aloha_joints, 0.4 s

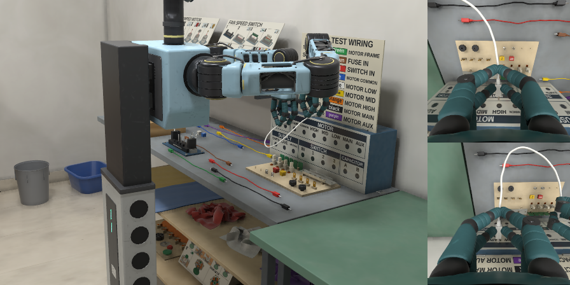R joints 92 39 -80 98 93 -101 -34, 478 -142 1077, 0 0 -100, -7 100 0, 0, tips 18 -2 131, 19 7 133, -19 11 130, -19 -11 129. L joints 87 17 -84 89 87 -94 -14, 467 8 1018, 0 0 -100, -7 100 0, 0, tips 18 3 131, 19 -7 132, -19 -11 130, -19 10 130. Torso joints 739. Base. Camera -550 -1438 1437, 44 86 -27, 89 -46 1
[1.519, 0.290, -1.471, 1.546, 1.515, -1.649, -0.247, 0.00, 0.018, 0.003, 0.131, 0.019, -0.007, 0.132, -0.019, -0.011, 0.130, -0.019, 0.010, 0.130, 1.602, 0.677, -1.392, 1.719, 1.623, -1.760, -0.591, 0.00, 0.018, -0.002, 0.131, 0.019, 0.007, 0.133, -0.019, 0.011, 0.130, -0.019, -0.011, 0.129, 0.739, 0.000, 0.000, 0.000]

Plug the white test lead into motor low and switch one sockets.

[1.481, 0.317, -1.475, 1.536, 1.492, -1.593, -0.286, 0.00, 0.019, -0.025, 0.112, 0.019, 0.033, 0.101, -0.019, 0.025, 0.105, -0.019, -0.025, 0.105, 1.602, 0.675, -1.393, 1.716, 1.622, -1.760, -0.592, 0.00, 0.018, 0.024, 0.113, 0.019, -0.033, 0.100, -0.019, -0.025, 0.105, -0.019, 0.024, 0.106, 0.739, 0.000, 0.000, 0.000]
